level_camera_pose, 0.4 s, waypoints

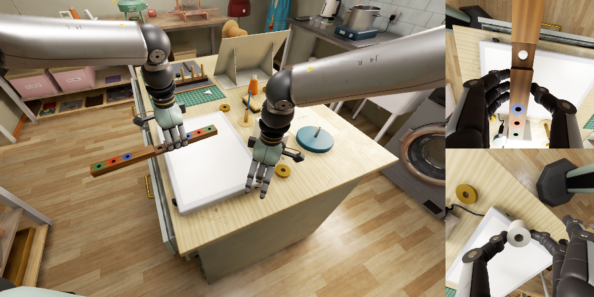R 126 497 370, 0 100 0, -39 0 -92, 32, tips 0 -27 145, 23 78 144, 0 23 146, -23 78 144. L -161 448 465, 1 100 -1, -46 1 89, 29, tips 0 25 144, 23 -22 146, 0 -22 146, -23 -22 146. Base. Head 8 46. Camera 672, 0 72 69, 100 0 0
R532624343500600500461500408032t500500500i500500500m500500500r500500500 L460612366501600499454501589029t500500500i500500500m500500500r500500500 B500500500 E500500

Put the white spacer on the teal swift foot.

R531624342500600500461499408018t500516495i500501500m500476491r500501500 L460612366500600499454501589014t500470487i500518493m500518493r500516494 B571399508
